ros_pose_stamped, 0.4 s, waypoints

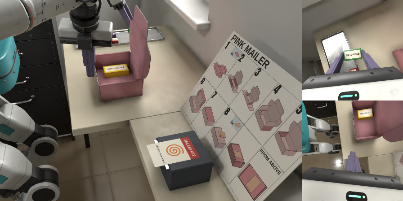R 370 -211 172, 0 28 -96, 96 -26 -8, 0. L 605 291 91, 42 -9 -90, -24 -97 -1, 69. Base. Camera 337 -970 607, 22 78 -59, 96 -27 1
right_pose: {position: {x: 0.3702, y: -0.2109, z: 0.1717}, orientation: {x: -0.789, y: -0.598, z: -0.086, w: 0.113}}
right_gripper: {position: 0.0000}
left_pose: {position: {x: 0.6046, y: 0.2915, z: 0.0905}, orientation: {x: 0.968, y: -0.120, z: 0.218, w: 0.022}}
left_gripper: {position: 0.0691}
base: {forward: 0.0000, left: 0.0000, turn_left: 0.000}

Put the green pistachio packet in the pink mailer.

right_pose: {position: {x: 0.3701, y: -0.2109, z: 0.1717}, orientation: {x: -0.789, y: -0.598, z: -0.086, w: 0.112}}
left_pose: {position: {x: 0.4905, y: 0.2072, z: 0.1038}, orientation: {x: 0.920, y: -0.326, z: 0.205, w: 0.070}}
left_gripper: {position: 0.0644}
base: {forward: 0.0000, left: -0.0001, turn_left: 0.000}
